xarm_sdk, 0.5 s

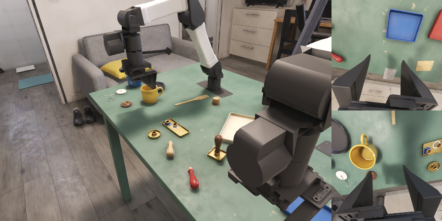R 399 -297 117, -4 -2 -100, -2 100 -2, 75. L 398 294 101, -9 -4 -100, -6 100 -3, 75. Camera 713 426 450, -40 -76 -51, -87 49 -5
right.set_servo_cartesian([398.9, -297.1, 116.6, -178.9, -2.1, -178.8])
right.set_gripper_position(850)
left.set_servo_cartesian([397.5, 294.4, 101.3, -178.1, -5.3, -176.7])
left.set_gripper_position(850)

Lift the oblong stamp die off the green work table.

right.set_servo_cartesian([401.8, -289.6, 115.1, -186.5, -0.8, -178.4])
right.set_gripper_position(764)
left.set_servo_cartesian([396.8, 243.6, 102.6, -175.6, -2.3, -186.5])
